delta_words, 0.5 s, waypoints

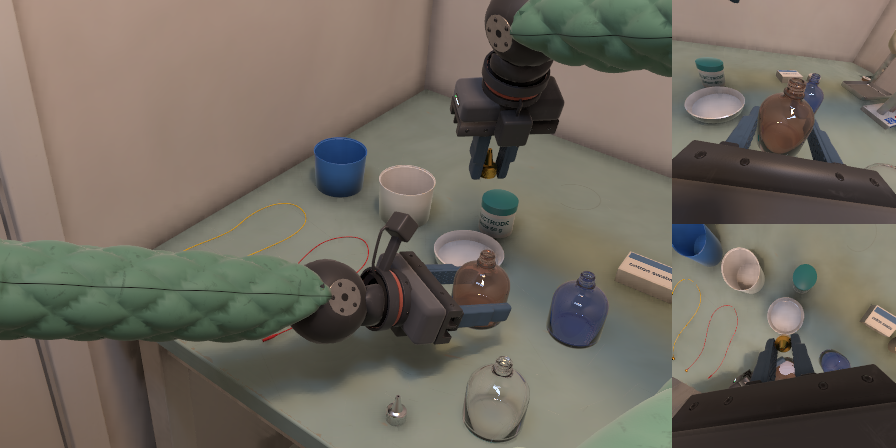R 195 489 799, -2 97 25, 99 0 10, 21. L 187 600 698, 88 26 39, 41 0 -91, 62. Camera 660, 2 59 81, 100 -3 0

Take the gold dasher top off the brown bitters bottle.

R right 3 down 69 away 32 cw 3 close 21 L left 1 down 28 near 1 tipaway 0 close 10
